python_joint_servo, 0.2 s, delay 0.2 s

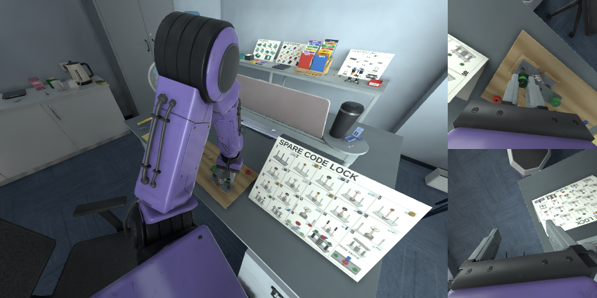R joints 152 27 59 75 12 -136 92, 461 -165 461, 0 0 -100, 0 100 0, 94. L joints 158 4 -29 131 23 -33 5, 345 398 89, 0 0 -100, -60 80 0, 19. Torso joints 654. Base. Head 56 42. Camera 97 69 627, 42 62 -67, 83 -56 0
right.servo_j([2.649, 0.468, 1.028, 1.312, 0.204, -2.381, 1.607])
right.gripper.move(0.094)
left.servo_j([2.764, 0.068, -0.503, 2.291, 0.396, -0.578, 0.079])
left.gripper.move(0.019)
torso.move(0.654)
base.move(0.000, 0.000, 0.000)
head.move(0.978, 0.731)

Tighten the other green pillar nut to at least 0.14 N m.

right.servo_j([2.650, 0.467, 1.027, 1.312, 0.204, -2.381, 1.608])
left.servo_j([2.853, 0.236, -0.462, 2.292, -0.014, -0.566, -0.510])
left.gripper.move(0.000)
base.move(0.000, 0.000, -0.001)
